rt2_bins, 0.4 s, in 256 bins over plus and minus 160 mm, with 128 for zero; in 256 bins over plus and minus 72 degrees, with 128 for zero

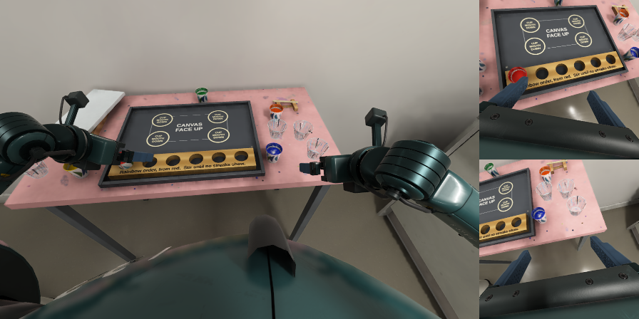R 420 -164 183, 63 13 -77, 20 -98 0, 110. L 418 316 179, 61 -16 -77, -25 -97 0, 110. Base. Head 6 50. Camera 104 8 554, 64 7 -76, 11 -99 0

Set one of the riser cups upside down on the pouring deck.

0 128 128 128 128 128 128 0 128 128 128 128 128 128 0 217 137 136 128 128
